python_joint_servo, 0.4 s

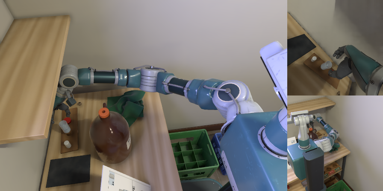R joints 57 45 -37 67 64 -68 -12, 688 -329 915, 0 0 -100, 95 32 0, 52, tips 15 13 124, 24 80 125, 7 80 125, -10 40 66, -22 39 60. Torso joints 664. Base. Camera 353 155 1620, -4 -63 -78, -100 9 -1
arm.servo_j([0.994, 0.783, -0.647, 1.176, 1.122, -1.190, -0.208])
arm.gripper.move(0.052)
arm.move_thumb(0.015, 0.013, 0.124)
arm.move_index(0.024, 0.080, 0.125)
arm.move_middle(0.007, 0.080, 0.125)
arm.move_ring(-0.010, 0.040, 0.066)
arm.move_little(-0.022, 0.039, 0.060)
torso.move(0.664)
base.move(0.000, 0.000, 0.000)

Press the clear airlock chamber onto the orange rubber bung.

arm.servo_j([0.983, 0.777, -0.647, 1.170, 1.117, -1.173, -0.212])
arm.move_thumb(0.015, 0.014, 0.124)
arm.move_ring(-0.010, 0.040, 0.065)
arm.move_little(-0.021, 0.039, 0.060)
